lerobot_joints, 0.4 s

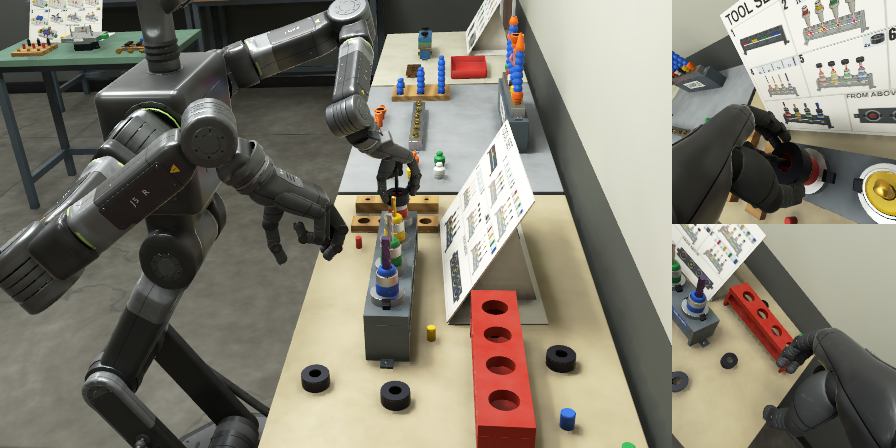R joints 138 99 -105 113 99 -86 -3, 333 -451 341, 0 0 -100, 94 34 0, 48, tips 15 15 124, 24 78 125, 6 79 126, -10 41 66, -21 39 60. L joints 107 21 -115 116 70 -92 136, 423 99 170, 0 0 -100, -76 -65 0, 50, tips 15 -14 124, 23 -79 125, 6 -79 125, -10 -40 66, -21 -39 59. Torso joints 380. Base. Camera 531 -1297 832, -16 87 -46, 99 14 -7
{"right_j1.pos": 138.3, "right_j2.pos": 99.4, "right_j3.pos": -105.0, "right_j4.pos": 112.7, "right_j5.pos": 99.0, "right_j6.pos": -86.2, "right_j7.pos": -3.2, "right_grip.pos": 50, "right_thumb_x.pos": 15.3, "right_thumb_y.pos": 15.3, "right_thumb_z.pos": 124.2, "right_index_x.pos": 23.6, "right_index_y.pos": 77.8, "right_index_z.pos": 125.4, "right_middle_x.pos": 6.1, "right_middle_y.pos": 78.6, "right_middle_z.pos": 125.6, "right_ring_x.pos": -9.6, "right_ring_y.pos": 40.7, "right_ring_z.pos": 65.5, "right_little_x.pos": -21.5, "right_little_y.pos": 39.1, "right_little_z.pos": 59.7, "left_j1.pos": 107.2, "left_j2.pos": 21.0, "left_j3.pos": -115.4, "left_j4.pos": 115.8, "left_j5.pos": 69.5, "left_j6.pos": -91.8, "left_j7.pos": 136.0, "left_grip.pos": 53, "left_thumb_x.pos": 15.0, "left_thumb_y.pos": -14.0, "left_thumb_z.pos": 124.2, "left_index_x.pos": 23.4, "left_index_y.pos": -79.5, "left_index_z.pos": 125.1, "left_middle_x.pos": 6.4, "left_middle_y.pos": -79.4, "left_middle_z.pos": 125.1, "left_ring_x.pos": -9.7, "left_ring_y.pos": -40.4, "left_ring_z.pos": 65.8, "left_little_x.pos": -21.2, "left_little_y.pos": -39.1, "left_little_z.pos": 59.4, "t1.pos": 379.6, "forward.pos": 0.0, "left.pos": 0.0, "turn_left.pos": 0.0}

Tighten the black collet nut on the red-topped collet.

{"right_j1.pos": 138.3, "right_j2.pos": 99.3, "right_j3.pos": -105.0, "right_j4.pos": 112.6, "right_j5.pos": 99.0, "right_j6.pos": -86.2, "right_j7.pos": -3.2, "right_grip.pos": 50, "right_thumb_x.pos": 15.2, "right_thumb_y.pos": 15.4, "right_thumb_z.pos": 124.2, "right_index_x.pos": 23.6, "right_index_y.pos": 78.0, "right_index_z.pos": 125.4, "right_middle_x.pos": 6.1, "right_middle_y.pos": 78.5, "right_middle_z.pos": 125.5, "right_ring_x.pos": -9.6, "right_ring_y.pos": 40.7, "right_ring_z.pos": 65.6, "right_little_x.pos": -20.7, "right_little_y.pos": 38.7, "right_little_z.pos": 59.3, "left_j1.pos": 107.2, "left_j2.pos": 20.5, "left_j3.pos": -115.4, "left_j4.pos": 115.2, "left_j5.pos": 70.3, "left_j6.pos": -92.2, "left_j7.pos": 136.2, "left_grip.pos": 52, "left_thumb_x.pos": 15.2, "left_thumb_y.pos": -14.8, "left_thumb_z.pos": 124.2, "left_index_x.pos": 23.4, "left_index_y.pos": -79.7, "left_index_z.pos": 125.1, "left_middle_x.pos": 6.4, "left_middle_y.pos": -79.5, "left_middle_z.pos": 125.1, "left_ring_x.pos": -9.8, "left_ring_y.pos": -40.5, "left_ring_z.pos": 65.7, "left_little_x.pos": -20.9, "left_little_y.pos": -39.1, "left_little_z.pos": 59.5, "t1.pos": 379.5, "forward.pos": 0.1, "left.pos": -0.1, "turn_left.pos": 0.0}
